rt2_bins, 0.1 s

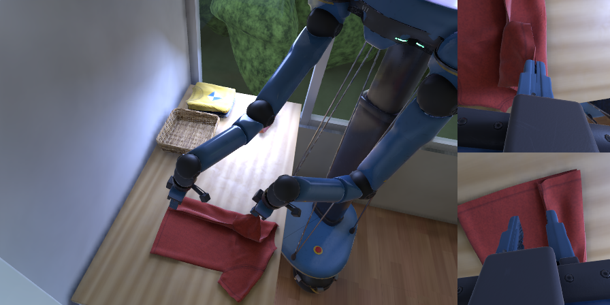R 711 -124 110, 19 -20 -96, -77 -64 -2, 32. L 497 56 117, 13 -34 -93, -89 -45 4, 1. Base. Camera 883 456 1036, -37 -55 -75, -85 52 3

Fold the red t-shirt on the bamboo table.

0 128 128 128 128 128 128 169 128 128 128 128 128 128 254 128 128 128
